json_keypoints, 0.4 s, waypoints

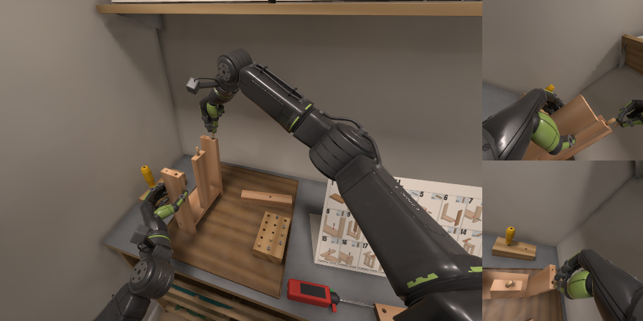R 668 -53 331, 0 -1 -100, 89 45 0, 0, tips 15 40 125, 24 52 125, 6 54 126, -10 41 62, -22 39 56. L 524 81 226, 79 -61 0, -61 -79 0, 53, tips 15 -12 124, 21 -80 125, 3 -81 125, -12 -81 122, -27 -76 109. Base. Head -13 38. Camera 108 -19 631, 77 -17 -61, -22 -98 0
{"right": {"points": [668.1, -51.4, 451.1, 659.3, -57.0, 331.1, 677.2, -48.1, 331.1], "thumb": [15.1, 40.4, 124.8], "index": [23.7, 52.2, 125.2], "middle": [6.1, 54.3, 125.7], "ring": [-9.7, 41.1, 62.2], "little": [-21.6, 39.4, 56.1]}, "left": {"points": [428.3, 154.2, 225.9, 501.4, 52.2, 225.9, 545.9, 110.4, 226.2], "thumb": [14.9, -12.4, 124.3], "index": [20.9, -80.4, 125.1], "middle": [3.4, -81.0, 125.2], "ring": [-12.2, -81.3, 121.7], "little": [-27.3, -75.6, 109.1]}, "base": [0.0, 0.0, 0.000], "head": [-0.222, 0.659]}

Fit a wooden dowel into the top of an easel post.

{"right": {"points": [670.5, -50.5, 443.9, 662.4, -56.3, 323.8, 680.6, -47.5, 323.9], "thumb": [15.1, 44.7, 123.6], "index": [23.1, 50.5, 124.5], "middle": [6.0, 51.6, 124.5], "ring": [-9.8, 40.8, 62.4], "little": [-21.4, 39.4, 56.0]}, "left": {"points": [428.5, 154.2, 225.4, 505.9, 57.9, 225.5, 541.6, 104.5, 225.6], "thumb": [18.9, -65.5, 104.2], "index": [20.4, -49.4, 116.3], "middle": [4.1, -64.0, 121.2], "ring": [-12.3, -74.4, 121.3], "little": [-27.3, -75.9, 109.1]}}
